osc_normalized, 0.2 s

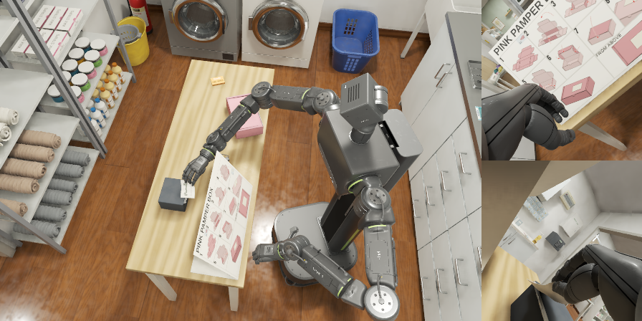R 636 -131 123, 53 45 -72, 47 54 69, 0, tips 13 35 103, 18 43 105, 3 42 104, -11 57 105, -25 64 93. L 421 230 133, 0 -1 -100, -94 35 -1, 20, tips 12 -23 105, 17 -55 106, 3 -55 105, -11 -56 103, -23 -58 92. Base. Camera 599 585 1448, -12 -50 -86, -98 22 1

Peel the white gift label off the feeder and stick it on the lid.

[-0.089, -0.099, 0.085, 0.068, -0.031, -0.001, 0.99, 0.000, 0.000, 0.000, 0.000, 0.000, 0.000, 0.000, 0.000, 0.000, 0.000, 0.000, 0.000, 0.000, 0.000, 0.000, 0.000, 0.000, 0.000, 0.000, 0.000, 0.000, 0.51, 0.000, 0.000, 0.000, 0.000, 0.000, 0.000, 0.000, 0.000, 0.000, 0.000, 0.000, 0.000, 0.000, 0.000, 0.000, 0.000, 0.000, 0.000]
